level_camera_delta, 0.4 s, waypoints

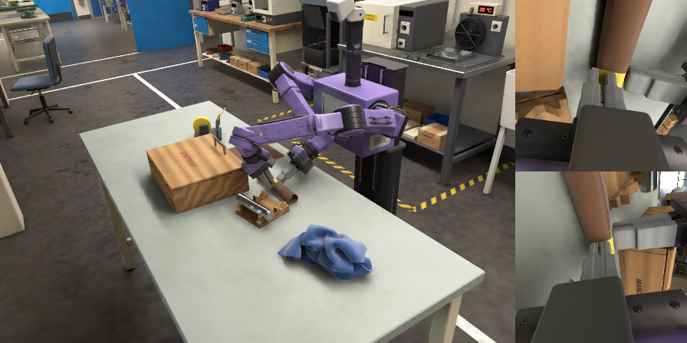R 29 731 1256, -75 50 -44, -43 -87 -25, 1. L -15 726 1229, 35 92 20, 79 -40 46, 8. Base. Camera 1644, -4 48 87, 100 8 0

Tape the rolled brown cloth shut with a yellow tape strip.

R502499501500500500510 L500504500500500500501 B500500500
